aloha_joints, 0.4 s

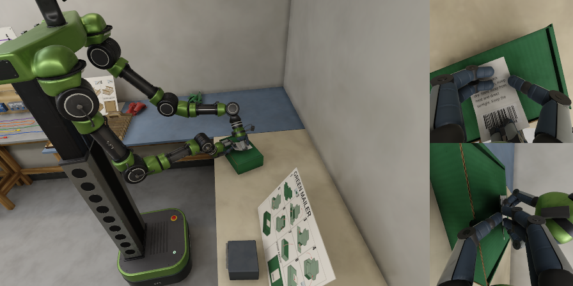R joints -23 5 86 7 -62 -5, 620 42 101, 82 47 -34, 34 9 94, 0, tips 0 -6 145, 12 7 147, -12 7 146. L joints -10 33 54 42 -75 74, 700 39 77, 31 -6 -95, -20 -98 0, 20, tips 0 19 128, 12 -19 131, -12 -19 128. Torso joints 749. Base. Camera 458 -986 992, 5 77 -63, 99 -14 -10
[-0.173, 0.574, 0.935, 0.741, -1.301, 1.296, 0.16, 0.000, 0.019, 0.128, 0.012, -0.019, 0.131, -0.012, -0.019, 0.128, -0.407, 0.093, 1.503, 0.130, -1.075, -0.088, 0.00, 0.000, -0.006, 0.145, 0.012, 0.007, 0.147, -0.012, 0.007, 0.146, 0.749, 0.000, 0.000, 0.000]

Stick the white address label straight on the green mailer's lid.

[-0.174, 0.582, 0.892, 0.744, -1.281, 1.277, 0.17, 0.000, 0.018, 0.129, 0.012, -0.017, 0.130, -0.012, -0.020, 0.131, -0.402, 0.096, 1.492, 0.135, -1.065, -0.100, 0.00, 0.000, 0.000, 0.142, 0.012, 0.000, 0.143, -0.012, 0.000, 0.144, 0.748, 0.000, 0.000, 0.000]
